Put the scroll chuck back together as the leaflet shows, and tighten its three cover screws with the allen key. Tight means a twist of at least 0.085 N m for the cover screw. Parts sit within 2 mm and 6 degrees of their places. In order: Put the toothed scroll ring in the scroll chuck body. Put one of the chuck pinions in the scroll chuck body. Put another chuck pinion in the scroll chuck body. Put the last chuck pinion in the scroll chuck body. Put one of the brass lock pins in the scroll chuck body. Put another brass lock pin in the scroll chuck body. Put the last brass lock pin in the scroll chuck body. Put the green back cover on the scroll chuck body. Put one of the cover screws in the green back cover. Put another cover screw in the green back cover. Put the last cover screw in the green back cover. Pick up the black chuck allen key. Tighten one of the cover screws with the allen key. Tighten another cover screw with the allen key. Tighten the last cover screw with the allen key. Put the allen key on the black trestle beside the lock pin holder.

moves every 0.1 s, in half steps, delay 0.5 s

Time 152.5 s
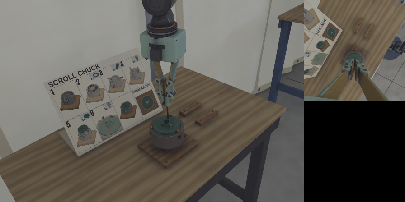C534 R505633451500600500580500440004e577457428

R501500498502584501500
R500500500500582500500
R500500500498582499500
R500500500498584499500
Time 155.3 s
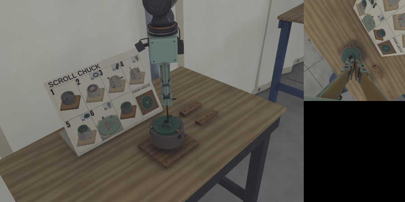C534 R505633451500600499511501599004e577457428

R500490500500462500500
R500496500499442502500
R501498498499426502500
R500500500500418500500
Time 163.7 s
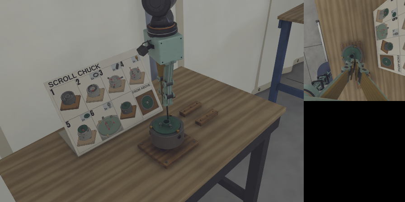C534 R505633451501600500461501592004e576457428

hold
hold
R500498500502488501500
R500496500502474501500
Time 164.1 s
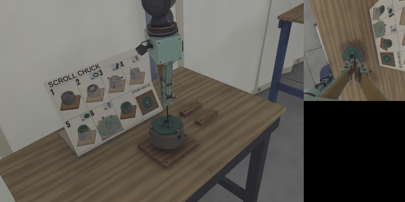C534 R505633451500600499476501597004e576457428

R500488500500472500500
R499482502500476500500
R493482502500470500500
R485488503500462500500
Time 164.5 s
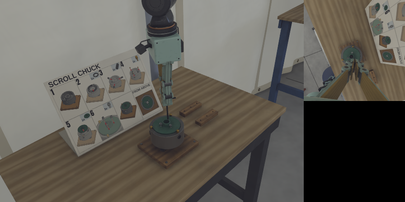C534 R505633451500600499477501597004e577457428

R474494497501464498500
R470498489500470500500
R472500480500472500500
R481502475500472500500
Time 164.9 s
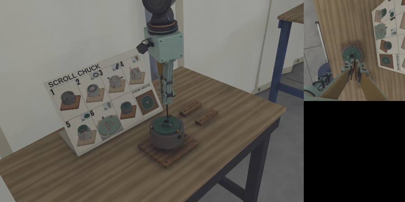C534 R505630451500600500459500591004e578456428

R491500475499474502500
R500498477499470502500
R503498487499450502500
R501502496499428502500
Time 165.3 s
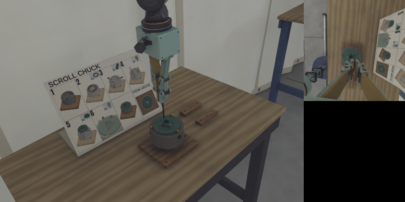C534 R500629450501600500438500578004e575458426

R500502500498418499500
R500502500498418499500
R500502500500418500500
R500502500500416500500
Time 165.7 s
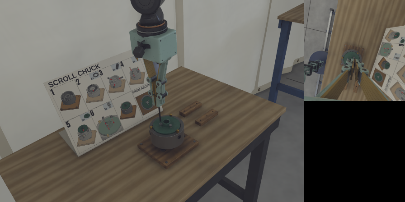C534 R499629445500600500422500562004e575457424

R500500500500416500500
R500500500500416500500
R500500500500416500500
R500500500500416500500
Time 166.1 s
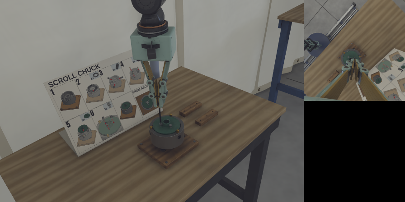C534 R498630445500600500400500509004e575458424

R500500500500416500500
R500500500500416500500
R500500500500416500500
R500500500500418500500
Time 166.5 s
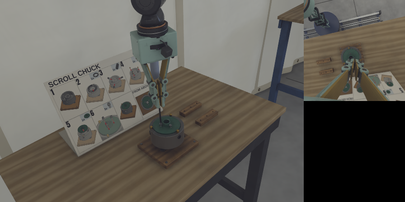C534 R499630445500600500413500450004e575458424

R500500500500416500500
R500500500499416502500
R500500500499416502500
R500500500500416500500
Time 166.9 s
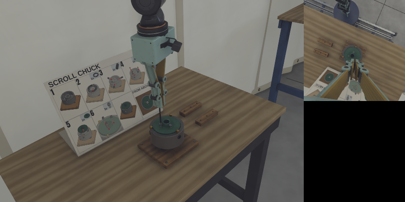C534 R499630445500600500458500409004e575458424

R500500500500416500500
R500500500500418500500
R499500502500418500500
R500500500500416500500
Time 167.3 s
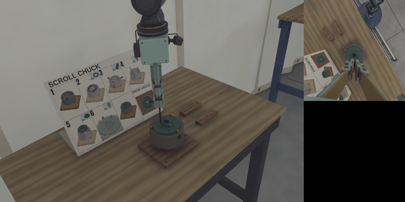C534 R499630445500600500517500401004e575458424

R500500500500416500500
R500498500500416500500
R500498500500416500500
R500500500500416500500
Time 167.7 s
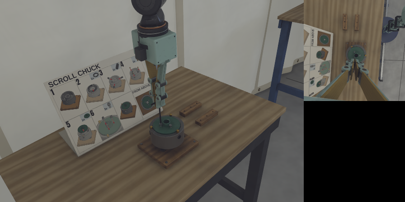C534 R499630445500600500570500429004e575458424

R500500500500416500500
R500500500500416500500
R500500500500416500500
R500500500499416502500
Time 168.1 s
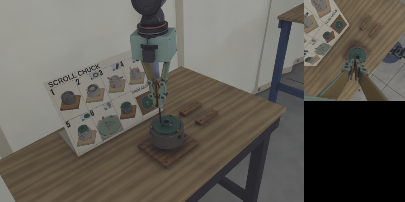C534 R498630445500600500598500482004e575458424

R500500500499416502500
R500500500500418500500
R500502500500438500500
R500506500500470500500
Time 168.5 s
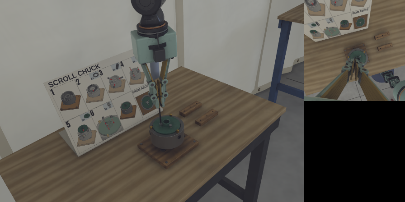C534 R498630445500600500591500542004e575458424

hold
R500502500500500500500
hold
hold
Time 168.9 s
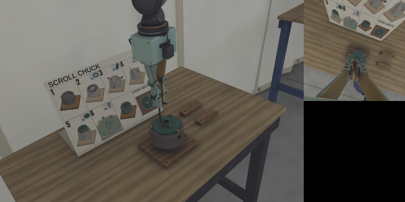C534 R498630445500600500552500586004e575458424

hold
R500502500
R500504500500498500500
R502504501
R502504501500506500500
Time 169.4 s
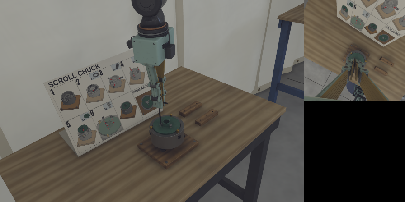C534 R498630445500600500546500589004e574458424

R500502500500534500500
R500502500500564500500
R500500500500580500500
R500500500500584500500
R500500500500582500500
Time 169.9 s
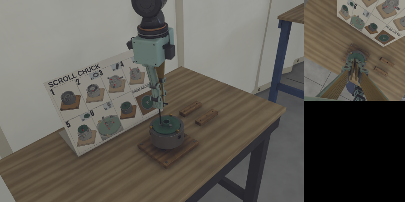C534 R499631445500600500546500589004e574458424

R500500500501582498500
R500502500500582500500
R500502500500582500500
R500502500500582500500
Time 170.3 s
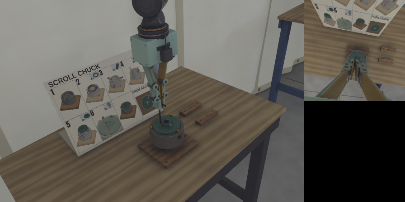C534 R498631445500600500584500554004e574458424

R500502500500584500500
R500502500500584500500
R500502500500582500500
R500502500500582500500
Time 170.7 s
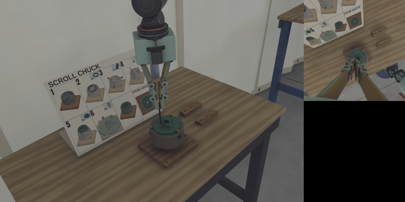C534 R498631445500600500600500497004e574458424

R500502500500584500500
R500502500500584500500
R500504500500582500500
R500504500500582500500
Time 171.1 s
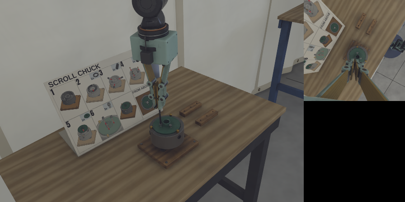C534 R499631445500600500581500441004e574458424

R500502500500584500500
R500500500500584500500
R500500500500582500500
R500500500500582500500
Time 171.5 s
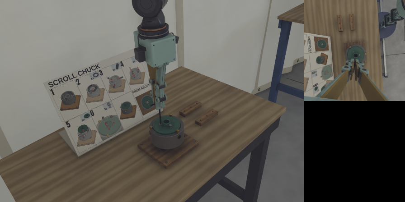C534 R498632445500600500533500406004e574458424

R500500500500582500500
R500500500500584500500
R500502500500584500500
R500502500500584500500
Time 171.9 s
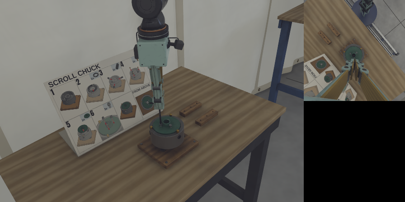C534 R498632445500600500473500404004e574459424

R500500500500582500500
R500500500500582500500
R502500501500582500500
R500500500500584500500
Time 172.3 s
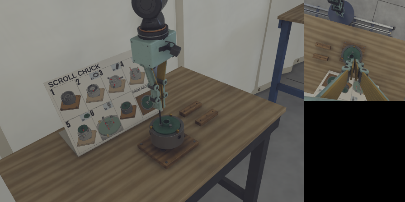C534 R498632445500600500423500436004e573459424

R500500500500584500500
R500500500500582500500
R500500500500582500500
R502500501500584500500
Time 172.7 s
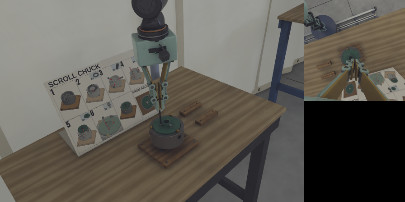C534 R498632445500600500400500490004e573459424

R500500500500584500500
R500500500500582500500
R500500500500582500500
R500500500500582500500
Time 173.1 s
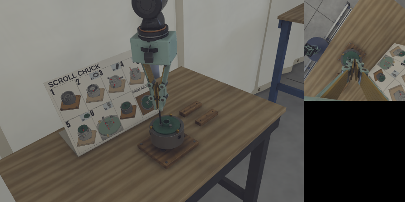C534 R498632445500600500413500549004e573459424

R500500500500584500500
R500500500500578500500
R500500500500550500500
hold
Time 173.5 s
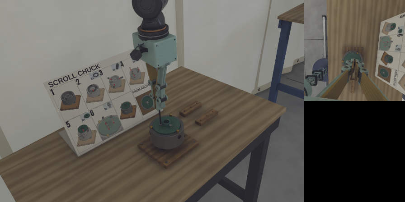C534 R498632445500600500456500590004e573459424

R500500500500502500500
hold
hold
R500496500500494500500
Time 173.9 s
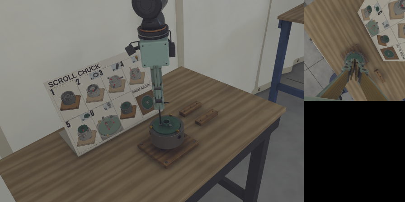C534 R499632445500600500507500600004e574459424

R500490500500484500500
R500488500500472500500
R500490500500462500500
R500496500500444500500
